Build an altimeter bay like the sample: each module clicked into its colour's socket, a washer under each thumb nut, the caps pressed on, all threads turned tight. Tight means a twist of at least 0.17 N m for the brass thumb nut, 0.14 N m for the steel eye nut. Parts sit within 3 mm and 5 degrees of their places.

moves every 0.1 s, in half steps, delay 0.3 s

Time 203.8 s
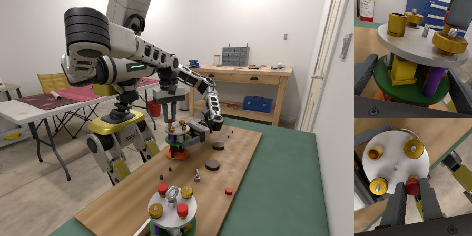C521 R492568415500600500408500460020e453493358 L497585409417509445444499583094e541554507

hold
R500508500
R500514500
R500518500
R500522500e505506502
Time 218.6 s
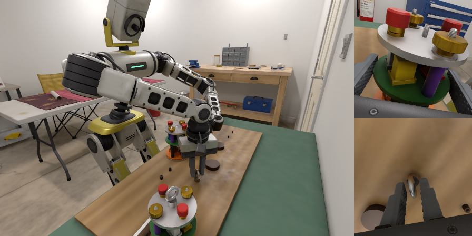C521 R514597372500600500402500479019e451514352 L497585409417509445444499583094e541554507

hold
hold
R498476501500498500500
R498448505500492500500
R495422518500470500500
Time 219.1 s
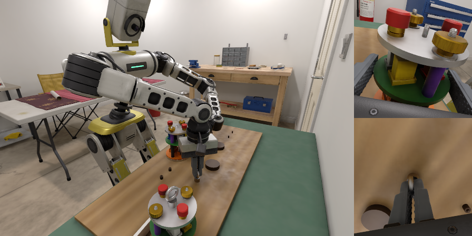C521 R514597372500600500402500479006e451514352 L497585409417509445444499583094e541554507

R488412530500446500500
R483418543500424500500
R478432552500412500500
R477442555498406501500e496470506
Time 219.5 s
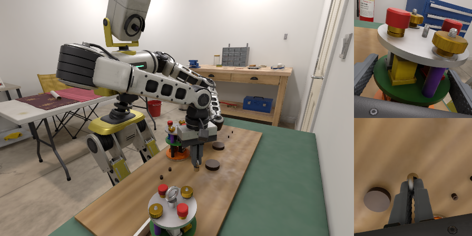C521 R513583375500600500409500459006e448507351 L497585409417509445444499583094e541554507

R479444554501404502500e499472507
R479446554501402502500e502476508
R477446555500404500500
R477448555500404500500
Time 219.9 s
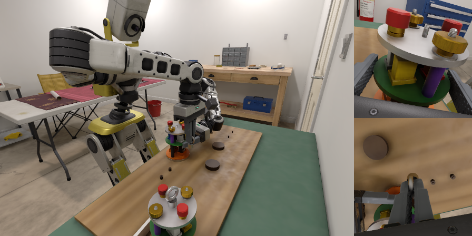C521 R509571385501600499447500415006e447502351 L497585409417509445444499583094e541554507

R480448556501404502500
R480454556501404502500
R477464555500404500500
R477496550500408500500e516500510
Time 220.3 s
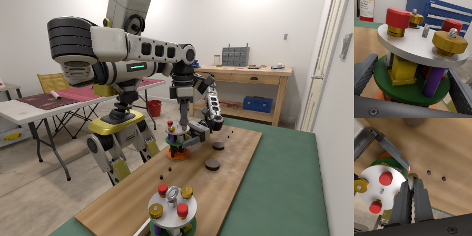C521 R504559397500600500516500401006e447497353 L497585409417509445444499583094e541554507

R481528544500420500500e519512507
R489544529501448502500
R495544513501478502500
R499530503500494500500
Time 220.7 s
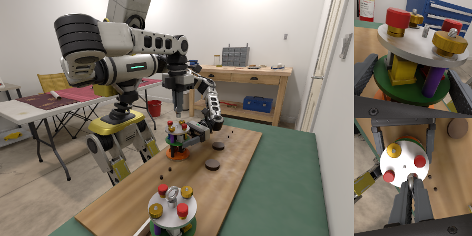C521 R499555408500600499575499434006e450496355 L497585409417509445444499583094e541554507

hold
hold
hold
hold
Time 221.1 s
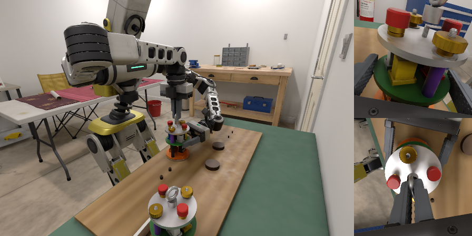C521 R499563411500600500585500447006e453500356 L497585409417509445444499583094e541554507

R500500500
R499504498500502500500
R499506498
R500508500
R500508500
R500506500
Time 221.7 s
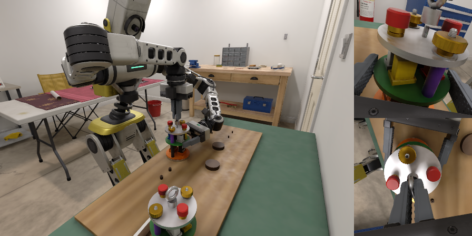C521 R499563411500600500585500447006e453500356 L497585409417509445444499583094e541554507

hold
hold
R500500500
hold
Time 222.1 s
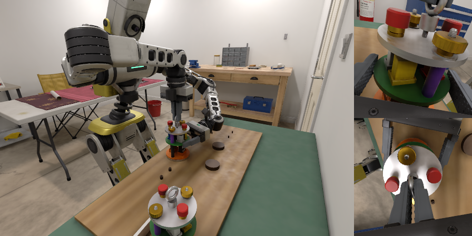C521 R499565411500600500584500447006e453501356 L497585409417509445444499583094e541554507

hold
R500502500
R500504500
R500504500
R498504501500508500500
R501502502501548497500
R500500500502590499500
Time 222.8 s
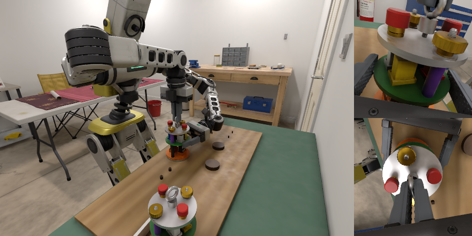C521 R499566410500600500584500447006e453501355 L497585409417509445444499583094e541554507

R501498502500612500500e501482506
R501498502500618500500
R501498502500618500500
R500500500500618500500
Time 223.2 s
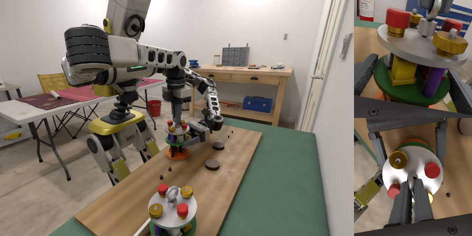C521 R498566411500600500554500416006e453501355 L497585409417509445444499583094e541554507

R502500499499618498500e499478507
R502500499499618498500
R502498499500618500500
R500498500500618500500
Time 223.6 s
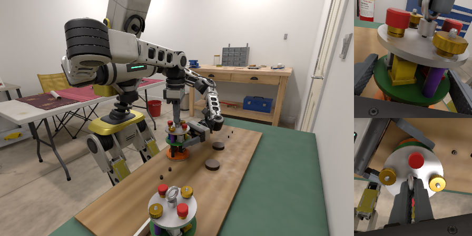C521 R499566411500600500471500404006e453497357 L497585409417509445444499583094e541554507

R500498500500618500500e496472511
R499500498500618500500
R499500498500618500500
R499500498500610500500
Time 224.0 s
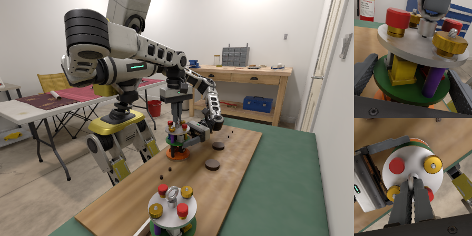C521 R499566411500600500408500460006e453493358 L497585409417509445444499583094e541554507

R499500498498570501500
hold
R499500498500504500500
hold
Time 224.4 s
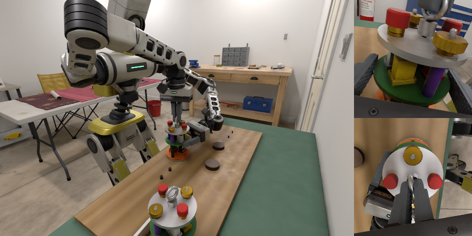C521 R499566411500600500408500538006e452488360 L497585409417510445444499583094e541554507

R499500498498500501538
hold
hold
hold
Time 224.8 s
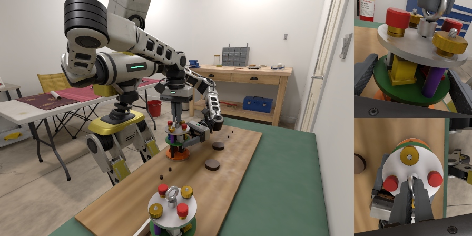C521 R499566411500600500410500543006e452488361 L497585409417509445444499583094e541554507

hold
hold
R498500501500498500500
hold
R500498500500492500500
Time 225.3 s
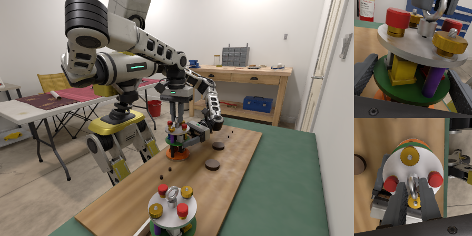C521 R499566411500600500410500543033e452488361 L497585409417509445444499583094e541554507

R500498500500450500500
R500500500500406500500
R500502500500384500500
R500500500500380500500
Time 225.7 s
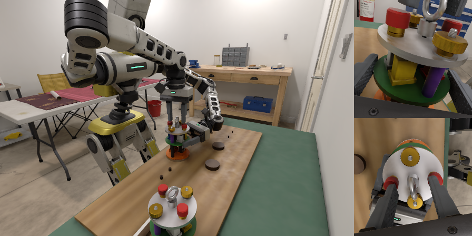C521 R499566411500600500409500541044e452488361 L497585409417509445444500583094e541554507

R500500500500380500500e501516493
R498500501500380500500
R499500503500378500500
R500500500500378500500
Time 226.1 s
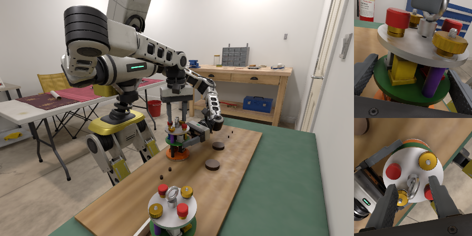C521 R499566411500600500406500466044e453493358 L497585409417509445444499583094e541554507

R500500500500380500500
R500500500500380500500e500514496
R500500500500378500500
R500500500500378500500
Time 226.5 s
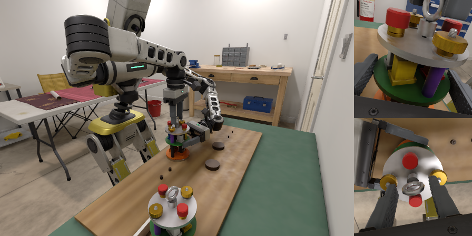C521 R499566411500600500478500402044e453498356 L497585409417509445444499583094e541554507

R500500500500380500500
R500500500500380500500e501510497
R500500500500378500500
R500500500500378500500
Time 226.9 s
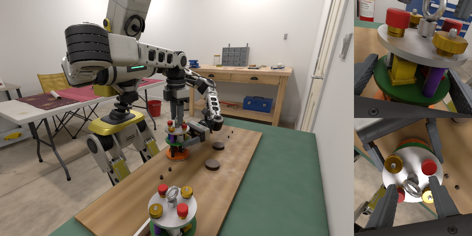C521 R499566411500600500553500415044e453500356 L497585409417509445444499583094e541554507

R498500501500380500500
R500500500500380500500
R500500500500380500500e503508501
R500500500500380500500
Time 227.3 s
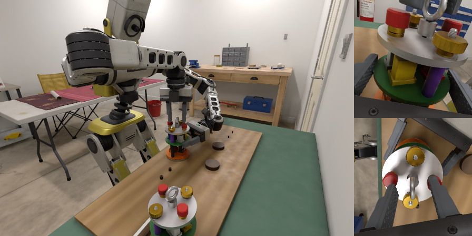C521 R499566411500600500599500487044e453503355 L497585409417509445444499583094e541554507

R501500502500378500500
R500500500500378500500
R500500500500380500500e503508501
R500500500500380500500
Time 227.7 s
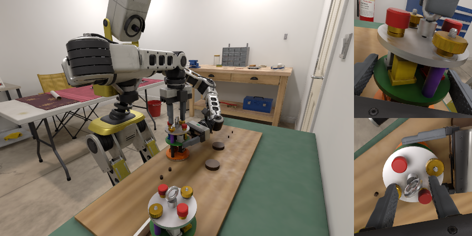C521 R499566411500600500573500568044e454506354 L497585409417509445444499583094e541554507

R501500502500378500500
R498500501500386500500
R498500501498428501500
R500500500
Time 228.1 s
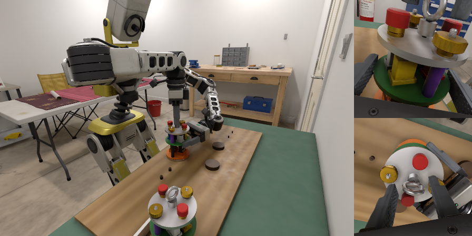C521 R499566411500600500493500600044e454508354 L497585409417509445444499583094e541554507

R500500500500496500500
R500500500
hold
R501500502500500500460
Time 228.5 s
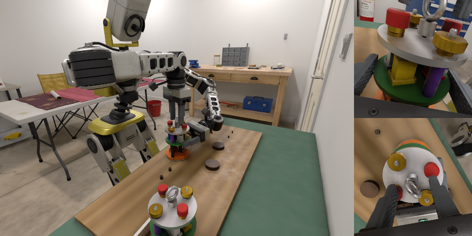C521 R499566411500600500443500582044e454510354 L497585409417509445444499583094e541554507

R500500500500500500460
R500500500500500500461
hold
R500500500500508500500
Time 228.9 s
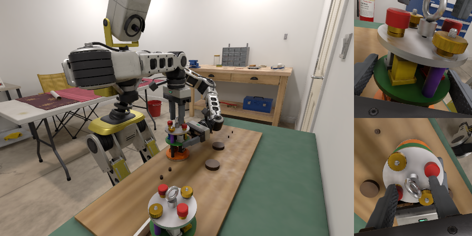C521 R499566411500600500442500582039e454510354 L497585409417509445444499583094e541554507

R500500500500550500500e497490499
R500500500500594500500
R500500500500616500500
R500500500500620500500
